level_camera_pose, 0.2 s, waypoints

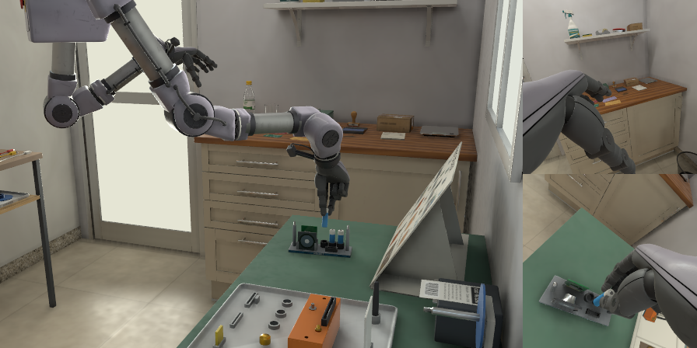R 160 440 1283, -6 98 -21, 38 21 90, 6, tips 15 37 124, 21 58 125, 5 58 125, -12 43 56, -28 40 51. L -183 131 1744, 62 77 15, -31 41 -86, 96, tips 15 13 123, 26 -106 124, 5 -107 125, -16 -106 122, -40 -102 103. Base. Camera 550, 0 26 97, 100 1 0
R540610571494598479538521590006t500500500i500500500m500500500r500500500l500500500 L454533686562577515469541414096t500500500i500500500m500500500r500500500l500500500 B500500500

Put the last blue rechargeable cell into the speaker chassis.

R541618574491597478538524589000t502515495i499493498m500494497 L454533686561578515469541414096t499500500i500501500
